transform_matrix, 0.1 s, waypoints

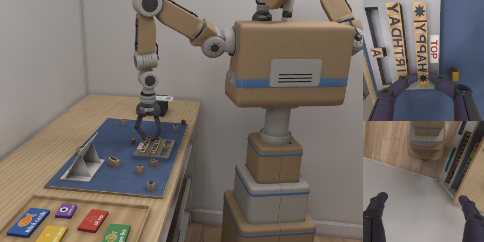R 346 -12 351, 0 0 -100, 0 100 0, 126, tips 0 -74 146, 0 74 147. L -24 529 43, 0 -1 -100, 26 97 -1, 15, tips 0 16 146, 0 -16 146. Base. Camera -1419 588 629, 93 -12 -35, -12 -99 2
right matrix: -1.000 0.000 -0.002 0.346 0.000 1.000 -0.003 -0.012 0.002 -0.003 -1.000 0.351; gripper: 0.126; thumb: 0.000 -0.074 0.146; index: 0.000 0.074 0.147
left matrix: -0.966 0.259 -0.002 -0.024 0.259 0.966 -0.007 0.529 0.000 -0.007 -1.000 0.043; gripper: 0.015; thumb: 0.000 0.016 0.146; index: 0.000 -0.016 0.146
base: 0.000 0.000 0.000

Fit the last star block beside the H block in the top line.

right matrix: -1.000 0.000 -0.001 0.346 0.000 1.000 -0.002 -0.012 0.001 -0.002 -1.000 0.351
left matrix: -0.963 0.271 -0.001 -0.027 0.271 0.963 -0.002 0.530 0.000 -0.002 -1.000 0.043; gripper: 0.001; thumb: 0.000 0.009 0.143; index: 0.000 -0.004 0.142
base: 0.001 0.000 -0.001
